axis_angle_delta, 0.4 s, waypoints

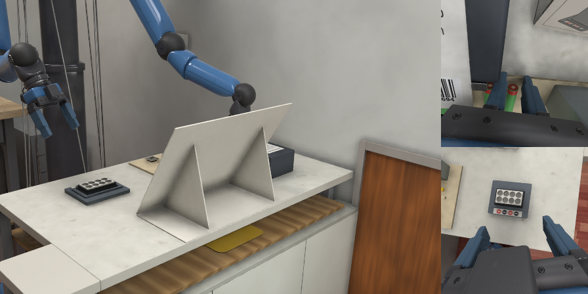R 512 -32 174, 39 37 -84, 69 -73 0, 94. L 487 484 25, -3 -15 -99, 43 -90 12, 27. Base. Camera 1901 -62 562, -90 32 -31, 33 94 4

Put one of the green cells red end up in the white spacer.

right position: 0.0 0.0 0.0
left position: 0.0 0.0 0.0; gripper: 0.0
base: 0.0 0.0 0.0
